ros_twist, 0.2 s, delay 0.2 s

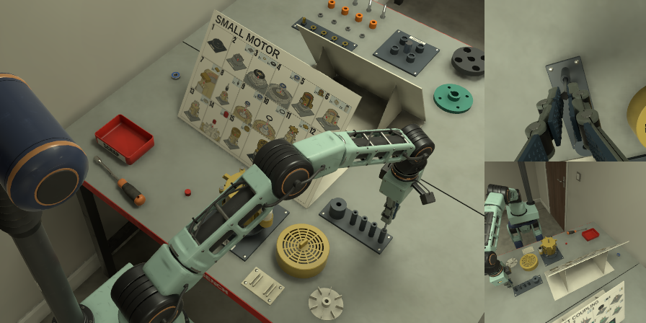R 663 -172 136, 0 0 -100, -100 -6 0, 9. Base. Camera -240 -492 1458, 46 42 -78, 69 -73 1

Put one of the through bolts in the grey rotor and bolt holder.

twist: {linear: {x: 0.000, y: 0.000, z: 0.009}, angular: {x: 0.00, y: 0.00, z: 0.00}}
gripper: {position: 0.020}
cmd_vel: {linear: {x: 0.000, y: 0.000}, angular: {z: 0.00}}
